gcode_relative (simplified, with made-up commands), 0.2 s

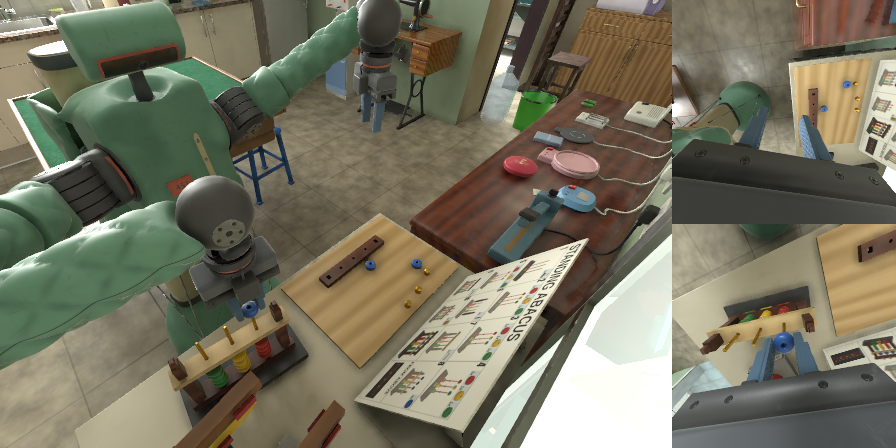R 598 -210 209, 0 -1 -100, 33 95 -1, 27. L 526 281 312, 0 0 -100, 86 -51 0, 44. Camera 876 -355 675, -41 58 -70, 81 58 0

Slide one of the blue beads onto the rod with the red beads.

T1 G91 G1 X-0.2 Y-0.1 Z-12.9 A0.0 B0.0 C0.0 S0.5
T2 G91 G1 X0.0 Y-0.1 Z0.0
